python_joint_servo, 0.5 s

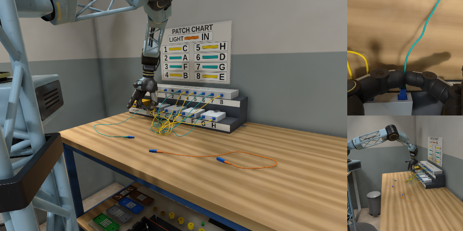R joints 55 71 49 75 -47 58 -43, 776 -348 59, 2 15 -99, 76 64 11, 0, tips 0 -11 158, 30 102 174, 0 8 161, -30 95 176. Torso joints 597. Base. Camera -366 -271 347, 94 -19 -28, -21 -98 -4
arm.servo_j([0.960, 1.243, 0.853, 1.308, -0.813, 1.005, -0.746])
arm.gripper.move(0.000)
arm.move_thumb(0.000, -0.011, 0.158)
arm.move_index(0.030, 0.102, 0.174)
arm.move_middle(0.000, 0.008, 0.161)
arm.move_ring(-0.030, 0.095, 0.176)
torso.move(0.597)
base.move(0.000, 0.000, 0.000)

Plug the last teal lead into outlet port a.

arm.servo_j([0.978, 1.213, 0.880, 1.333, -0.815, 1.025, -0.732])
arm.gripper.move(0.011)
arm.move_thumb(0.000, -0.020, 0.158)
arm.move_index(0.030, 0.122, 0.159)
arm.move_middle(0.000, 0.019, 0.160)
arm.move_ring(-0.030, 0.125, 0.157)
